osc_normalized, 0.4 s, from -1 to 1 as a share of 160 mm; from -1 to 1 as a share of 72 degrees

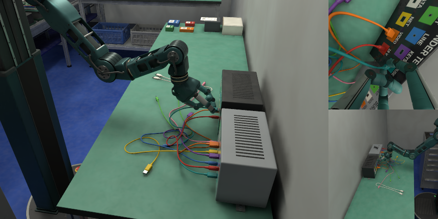R 673 -71 947, 74 4 -67, 67 4 74, 23, tips 0 29 106, 16 9 152, -11 6 151. Base. Camera 660 -893 1488, -15 82 -56, 98 18 -1

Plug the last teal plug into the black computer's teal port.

[0.025, -0.006, -0.001, 0.000, 0.000, 0.000, 0.89, 0.000, 0.000, 0.000, 0.000, 0.000, 0.000, 0.000, 0.000, 0.000, 0.000, 0.000, 0.000]
